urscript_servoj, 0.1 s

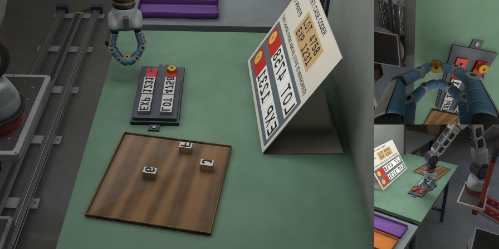R joints -38 17 129 -9 38 35, 619 220 70, 1 -12 -99, 98 20 -2, 18, tips 18 -17 146, 18 17 145, -18 6 142, -18 -6 142. Torso joints 355. Camera 857 -1201 927, -4 80 -60, 100 5 -1
servoj([-0.6714, 0.2930, 2.2577, -0.1655, 0.6677, 0.6029])
rq_move(218)
set_thumb([0.018, -0.017, 0.146])
set_index([0.018, 0.017, 0.145])
set_middle([-0.018, 0.006, 0.142])
set_ring([-0.018, -0.006, 0.142])
set_torso([0.355])

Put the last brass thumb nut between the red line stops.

servoj([-0.6353, 0.2971, 2.2345, -0.1175, 0.6545, 0.0895])
rq_move(247)
set_thumb([0.018, -0.002, 0.140])
set_index([0.018, -0.005, 0.136])
set_middle([-0.018, -0.004, 0.137])
set_ring([-0.018, 0.003, 0.137])
